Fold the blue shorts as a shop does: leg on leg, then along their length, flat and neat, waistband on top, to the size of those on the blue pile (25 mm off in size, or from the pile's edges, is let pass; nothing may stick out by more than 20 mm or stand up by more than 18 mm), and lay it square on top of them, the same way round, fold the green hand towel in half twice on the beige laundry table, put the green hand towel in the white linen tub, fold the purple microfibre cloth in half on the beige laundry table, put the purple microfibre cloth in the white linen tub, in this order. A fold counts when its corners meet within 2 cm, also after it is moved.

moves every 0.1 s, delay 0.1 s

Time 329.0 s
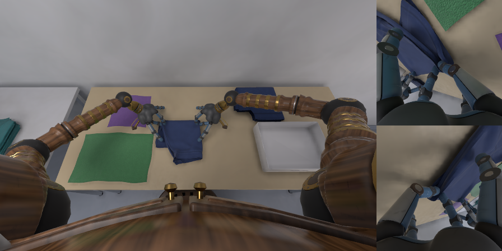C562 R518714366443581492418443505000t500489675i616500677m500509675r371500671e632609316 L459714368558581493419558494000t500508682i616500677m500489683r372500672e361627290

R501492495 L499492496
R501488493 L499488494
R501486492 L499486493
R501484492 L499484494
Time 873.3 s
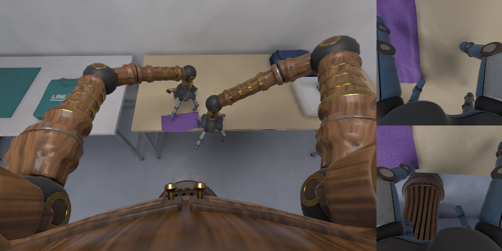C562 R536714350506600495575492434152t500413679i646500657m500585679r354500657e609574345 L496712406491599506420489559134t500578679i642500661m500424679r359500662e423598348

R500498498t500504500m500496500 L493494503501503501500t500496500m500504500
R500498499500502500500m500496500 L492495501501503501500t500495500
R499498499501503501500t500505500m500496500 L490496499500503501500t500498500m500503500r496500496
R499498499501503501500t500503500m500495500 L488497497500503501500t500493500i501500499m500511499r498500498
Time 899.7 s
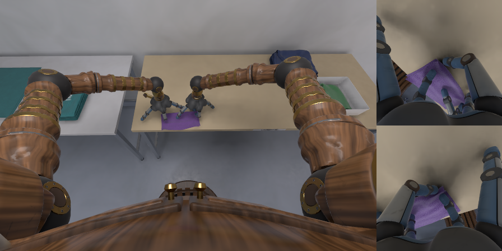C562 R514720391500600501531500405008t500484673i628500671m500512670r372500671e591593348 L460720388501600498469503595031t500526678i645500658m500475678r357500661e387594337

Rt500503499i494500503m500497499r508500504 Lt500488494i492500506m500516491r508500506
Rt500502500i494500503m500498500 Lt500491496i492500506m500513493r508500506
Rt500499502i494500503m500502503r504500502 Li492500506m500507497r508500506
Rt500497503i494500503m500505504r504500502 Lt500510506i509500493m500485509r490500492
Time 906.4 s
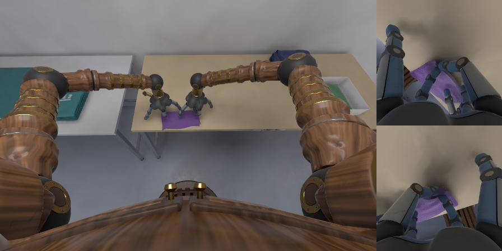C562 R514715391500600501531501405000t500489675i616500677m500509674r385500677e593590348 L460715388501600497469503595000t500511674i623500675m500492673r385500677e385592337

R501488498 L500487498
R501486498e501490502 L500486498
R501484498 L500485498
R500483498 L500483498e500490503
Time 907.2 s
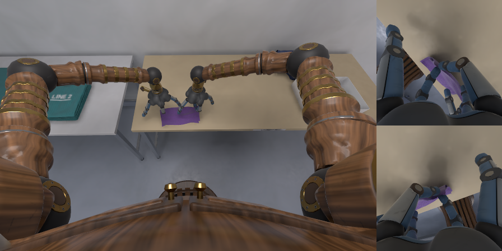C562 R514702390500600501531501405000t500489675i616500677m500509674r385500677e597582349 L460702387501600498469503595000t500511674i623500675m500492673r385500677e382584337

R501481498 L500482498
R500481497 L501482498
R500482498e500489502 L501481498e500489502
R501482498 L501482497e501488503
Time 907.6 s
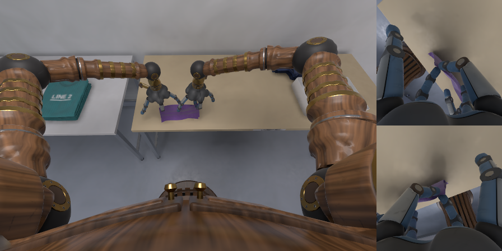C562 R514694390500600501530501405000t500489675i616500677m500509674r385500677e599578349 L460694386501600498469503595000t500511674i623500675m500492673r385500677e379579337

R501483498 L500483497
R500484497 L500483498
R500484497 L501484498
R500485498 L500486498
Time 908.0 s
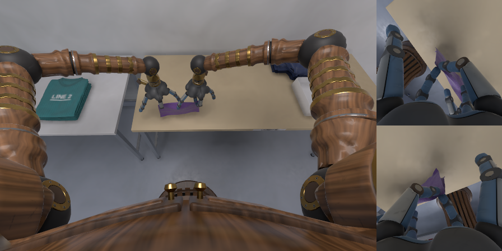C562 R514687389500600501531501405000t500489675i616500677m500509674r385500677e600572349 L460687386501600498469503595000t500511674i623500675m500492673r385500677e378574337

R500487498 L500487498
R501489498 L500489498
R501490499 L501490498
R500492499 L501492498
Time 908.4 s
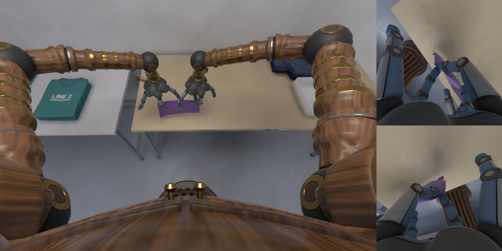C562 R514681389500600501531501405000t500489675i616500677m500509674r385500677e602569349 L460681385501600498469503595000t500511674i623500675m500492673r385500677e377571336

R500494498 L500494499
L500497499
hold
hold
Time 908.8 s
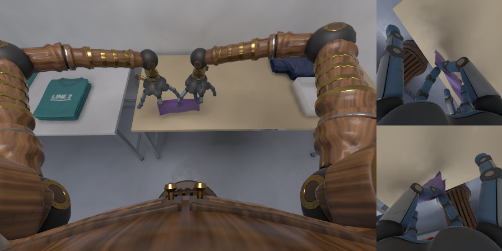C562 R514679388500600501531501405000t500489675i616500677m500509674r385500677e602568349 L460679385501600497469503595000t500511674i623500675m500492673r385500677e376570336

L500499499
hold
hold
hold
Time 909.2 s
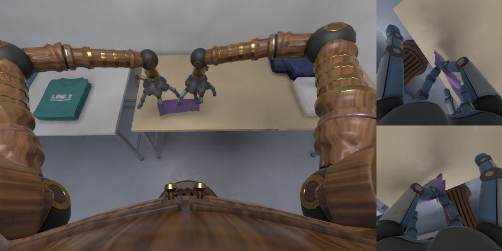C562 R514679388500600501531500405000t500489675i616500677m500509674r385500677e602568348 L460679385501600497469503595000t500511674i623500675m500492673r385500677e376570336

hold
hold
hold
hold
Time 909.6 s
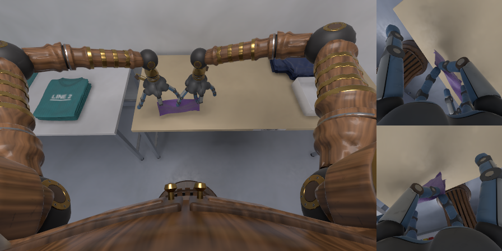C562 R514679388500600501531500405000t500489675i616500677m500509674r385500677e602568348 L460679385501600497469503595000t500511674i623500675m500492673r385500677e376570336

hold
hold
hold
hold
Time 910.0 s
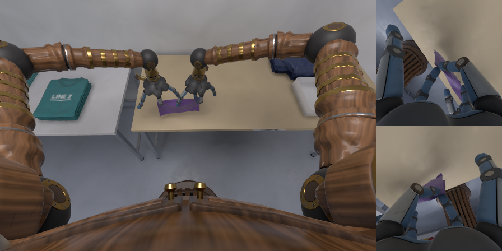C562 R514679388500600501531500405000t500489675i616500677m500509674r385500677e602568348 L460679385501600497469503595000t500511674i623500675m500492673r385500677e376570336

hold
hold
hold
hold
R501496499e498497501 L501496499
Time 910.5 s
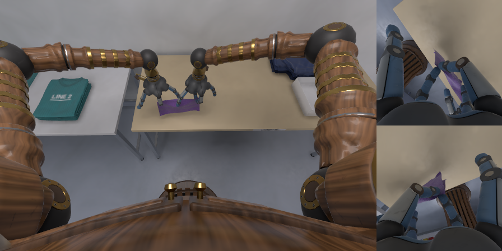C562 R514679388500600501531500405000t500489675i616500677m500509674r385500677e602568348 L460679385501600497469503595000t500511674i623500675m500492673r385500677e376570336

R501493499 L501493499
R500490499 L500490499e502493502
R500487499 L500487498
R500485499 L501485498
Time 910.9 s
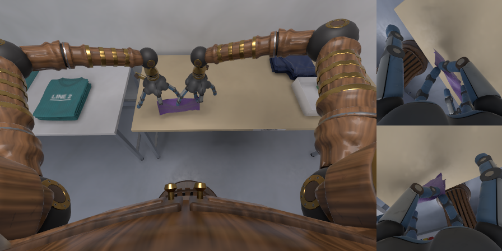C562 R514677388500600501531501405000t500489675i616500677m500509674r385500677e602566348 L460677385501600497469503595000t500511674i623500675m500492673r385500677e376568336

R501484499 L501484499
R500484499 L500483500
R500484499 L500484499
R500485499e499492501 L500485498
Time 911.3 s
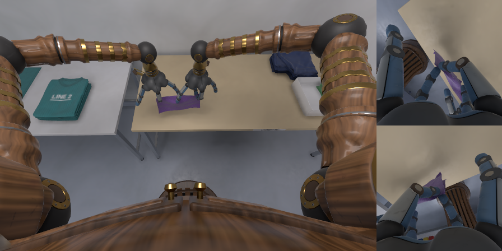C562 R514670389500600501531501405000t500489675i616500677m500509674r385500677e603562348 L460670385501600498469503595000t500511674i623500675m500492673r385500677e375564336

R500486499e498491500 L501486499
R500489499 L501489499
R501492499 L500493499
L500496499
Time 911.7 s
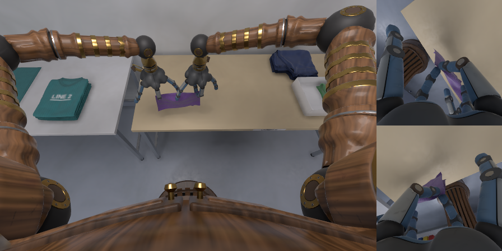C562 R514664389500600501531501405000t500489675i616500677m500509674r385500677e604558348 L460664385501600497469503595000t500511674i623500675m500492673r385500677e374561336

hold
hold
hold
hold
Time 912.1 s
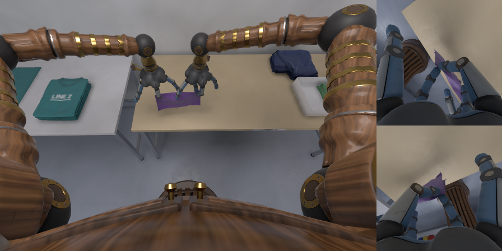C562 R514663389500600501531500405000t500489675i616500677m500509674r385500677e604558348 L460663385501600497469503595000t500511674i623500675m500492673r385500677e374560335

hold
B500498500
B500494500
B501489500
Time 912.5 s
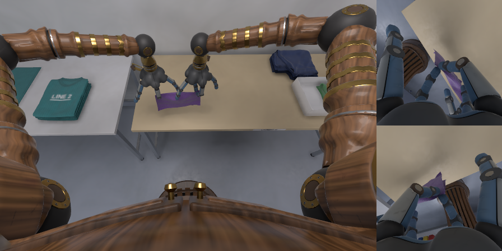C562 R514663389500600501531500405000t500489675i616500677m500509674r385500677e604558348 L460663385501600497469503595000t500511674i623500675m500492673r385500677e374560335

B501485500
B501481500
B502477500
R501499498 B502473500
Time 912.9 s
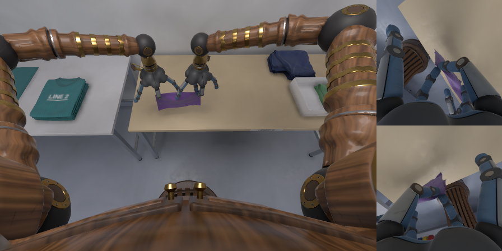C562 R515663389500600501531500405000t500489675i616500677m500509674r385500677e605558348 L460663385501600497469503595000t500511674i623500675m500492673r385500677e375561335

B502469500
B502465500
B502461500
B503458500
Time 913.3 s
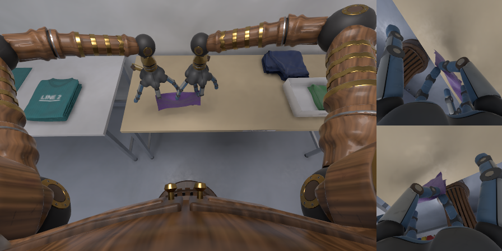C562 R514663388500600501531500405000t500489675i616500677m500509674r385500677e605558348 L460663385501600497469503595000t500511674i623500675m500492673r385500677e375561335

B503454500
B503451500
B503448500
B504445500
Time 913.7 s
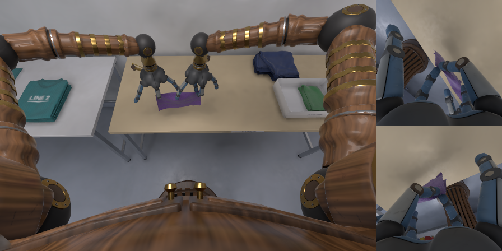C562 R514663388500600501531500405000t500489675i616500677m500509674r385500677e604558348 L460663385501600497469503595000t500511674i623500675m500492673r385500677e375561335

B504443500
B504440500
B504438500
B504436500
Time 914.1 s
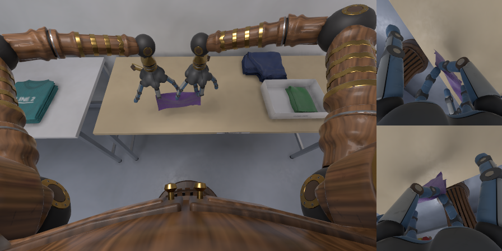C562 R514663388500600501531500405000t500489675i616500677m500509674r385500677e604558348 L460663385501600497469503595000t500511674i623500675m500492673r385500677e374561335

B504434500
B504432500
B504431500
R501499499 B505431500
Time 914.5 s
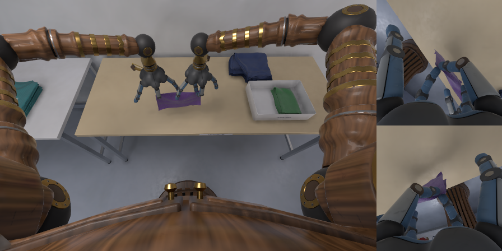C562 R514663388500600501531500405000t500489675i616500677m500509674r385500677e604558348 L460663385501600497469503595000t500511674i623500675m500492673r385500677e374561335

B505430500
B505429500
B504428500
B504428500
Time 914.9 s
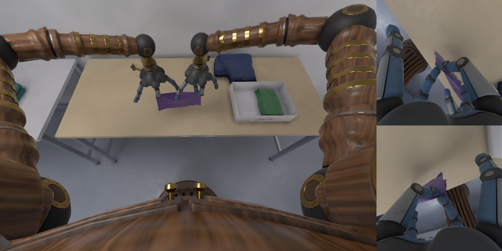C562 R514663389500600501531500405000t500489675i616500677m500509674r385500677e604558348 L460663385501600497469503595000t500511674i623500675m500492673r385500677e374560335

B504429500
B505430500
B505430500
B505431500
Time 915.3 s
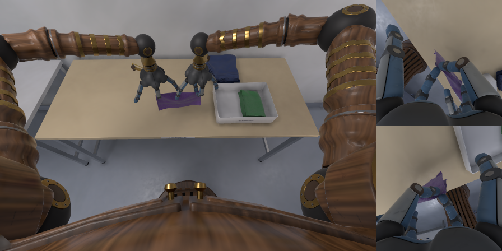C562 R514663389500600501531501405000t500489675i616500677m500509674r385500677e604558348 L460663385501600497469503595000t500511674i623500675m500492673r385500677e374560336

B504432500
B504434500
B504436500
B504438500
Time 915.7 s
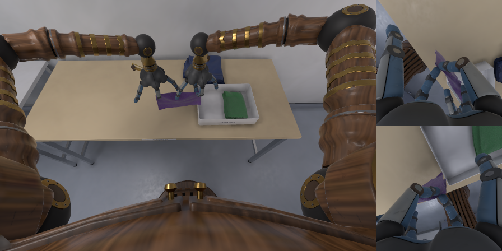C562 R514663388500600500531500405000t500489675i616500677m500509674r385500677e604558348 L460663385501600497469503595000t500511674i623500675m500492673r385500677e374560335

B504440500
B504442500
B503445500
L500499499 B503448500
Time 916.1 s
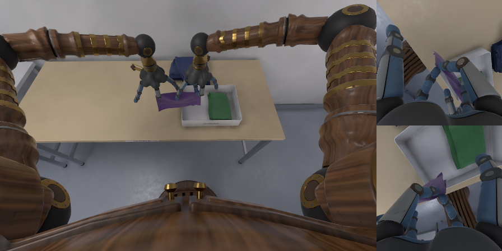C562 R514663389500600501531500405000t500489675i616500677m500509674r385500677e604558348 L460663385501600497469503595000t500511674i623500675m500492673r385500677e374560335

B503451500
B503454500
B503458500
B503462500
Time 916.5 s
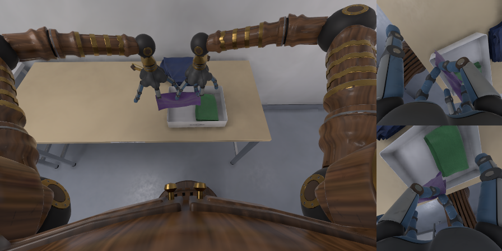C562 R514663388500600501531501405000t500489675i616500677m500509674r385500677e604558348 L460663385501600497469503595000t500511674i623500675m500492673r385500677e374560335

B502465500
B502469500
B502473500
B501477500
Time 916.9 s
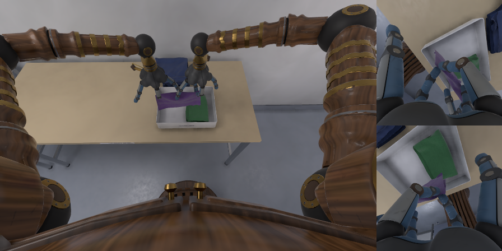C562 R514663388500600500531500405000t500489675i616500677m500509674r385500677e604558348 L460663385501600497469503595000t500511674i623500675m500492673r385500677e374560335

B501480500
B501485500
B501489500
B500494500
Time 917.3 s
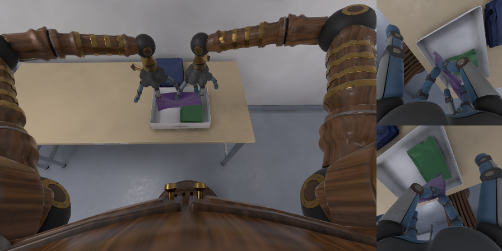C562 R514663388500600501531501405000t500489675i616500677m500509674r385500677e603558348 L460663385501600497469503595000t500511674i623500675m500492673r385500677e374560335

hold
hold
hold
hold
